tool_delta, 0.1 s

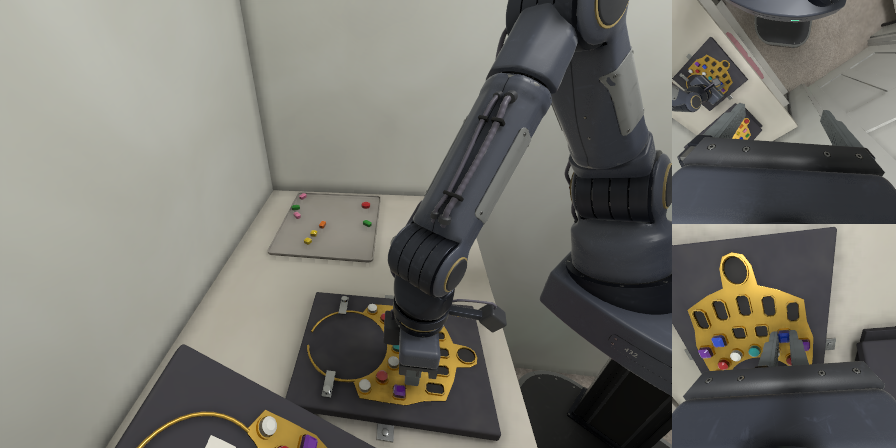R 93 478 292, 0 100 0, -16 0 -99, 15. L 361 52 107, 0 100 0, 64 0 -77, 110. Base. Camera 518, -3 57 82, 100 5 0

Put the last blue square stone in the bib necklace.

R500500503501500500515 L500500500500500500500 B500500500
